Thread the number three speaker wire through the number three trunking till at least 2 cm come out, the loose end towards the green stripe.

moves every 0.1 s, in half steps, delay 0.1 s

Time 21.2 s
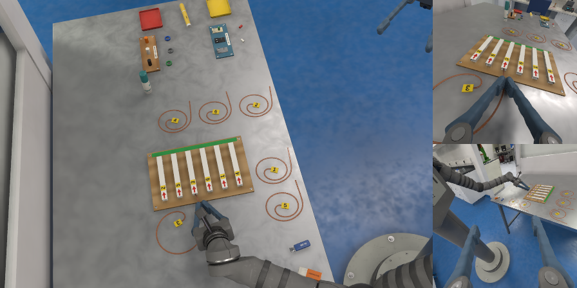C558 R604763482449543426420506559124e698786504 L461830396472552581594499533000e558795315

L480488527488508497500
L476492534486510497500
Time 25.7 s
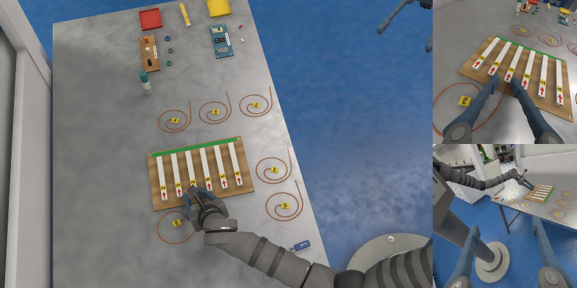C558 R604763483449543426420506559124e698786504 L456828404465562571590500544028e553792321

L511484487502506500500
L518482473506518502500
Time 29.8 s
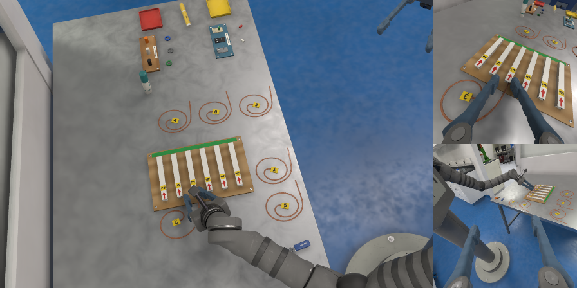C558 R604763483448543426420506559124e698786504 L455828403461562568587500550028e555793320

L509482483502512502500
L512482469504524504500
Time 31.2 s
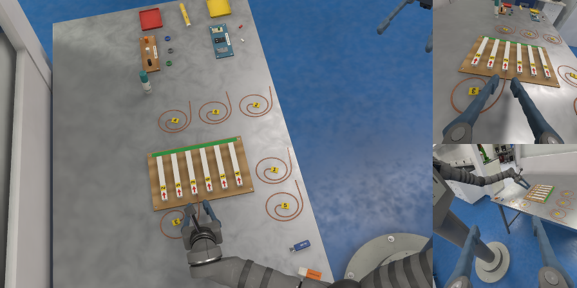C558 R604763483449543426420506559124e698786504 L459827393486555582599500517026e548785314

L502518500506520502500
L502520500
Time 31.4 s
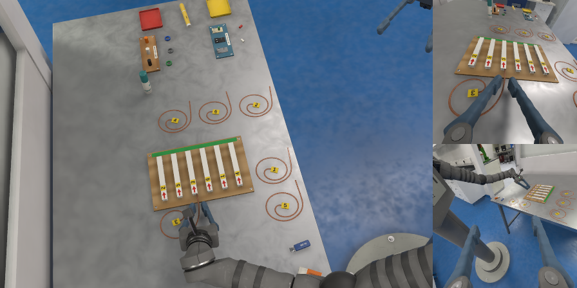C558 R604763483449543426420506559124e698786504 L459828393493553585600500508016e544780319

L502514500504504500500
hold
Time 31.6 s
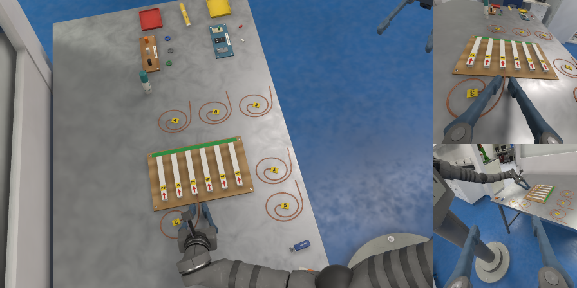C558 R604763482449543426420506559124e698786504 L459830393495551586600500506016e543779321

L500504498500500500500
L500504500498500500484
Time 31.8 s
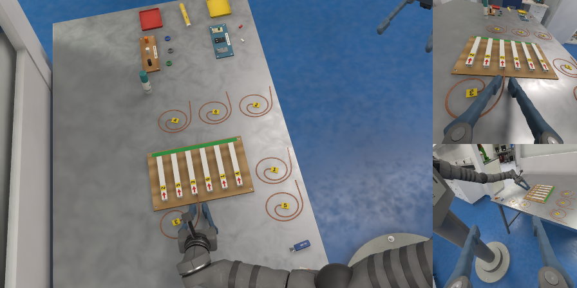C558 R604763483449543426420506559124e698786504 L459830393495551586600500506016e543779321

hold
hold
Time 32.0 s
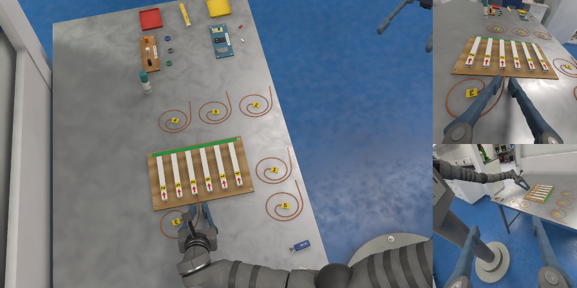C558 R604763483448543426420506559124e698786504 L459830393495551586600500506016e543779321

hold
hold
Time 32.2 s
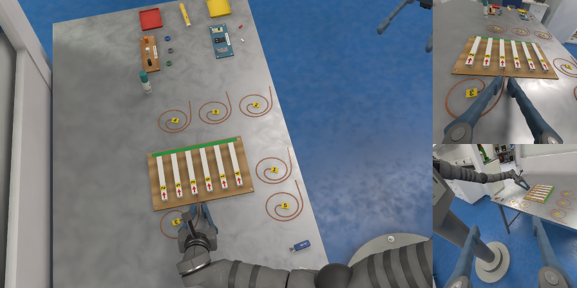C558 R604763483448543426420506559124e698786504 L459830393495552586600500506001e543779321

hold
L500502500500498500500
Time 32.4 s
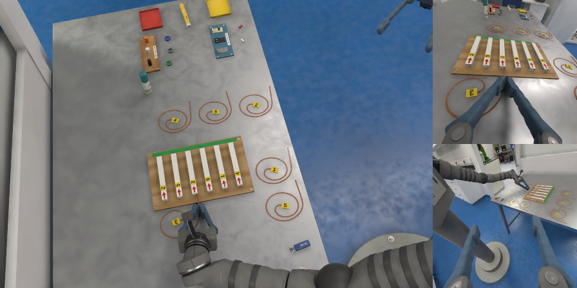C558 R604763483448543426420506559124e698786504 L459830394495552586600500506000e543779321

L496496504498488500500
L493492511494478498500
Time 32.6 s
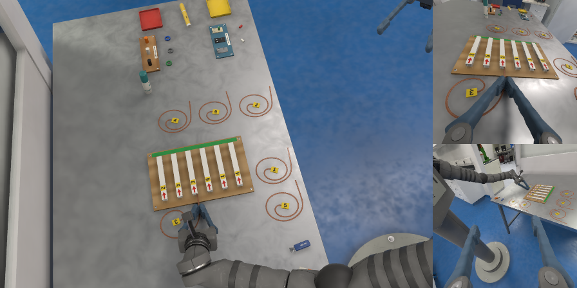C558 R604763483449543426420506559124e698786504 L459830394493552585600500508000e544780320

L489490521492466499500
L488488529490460497500e545552481
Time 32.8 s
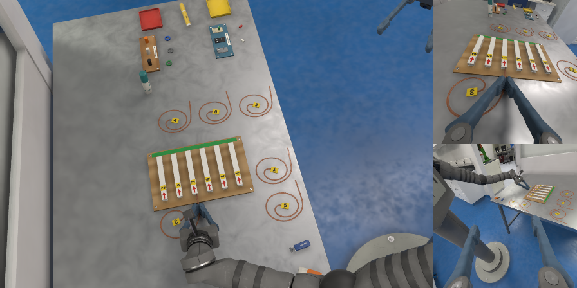C558 R604763483449543426420506559124e698786504 L458829395486554583599500516000e547784317

L486494533490456497500
L484496535490456497500
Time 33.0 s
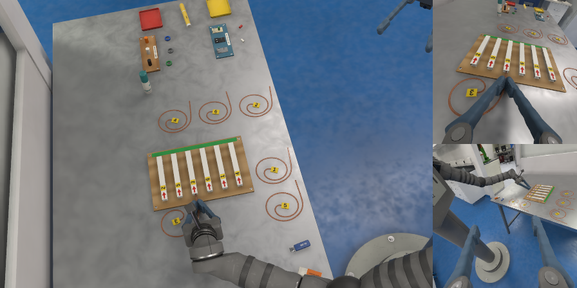C558 R604763483448543426420506559124e698786504 L457829398477558578596499529000e550788316

L486500535492458497500
L488498531494464498500
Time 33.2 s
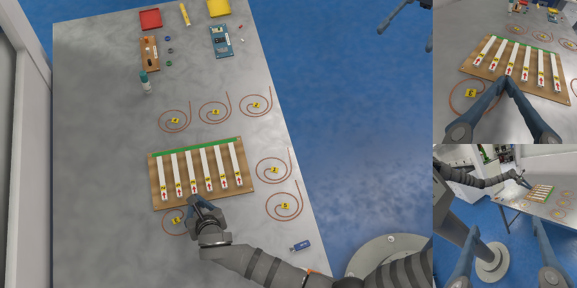C558 R604763483449543426420506559124e698786504 L456829401468560573591499541000e553791317

L493500521496476498500
L497498510498488500500
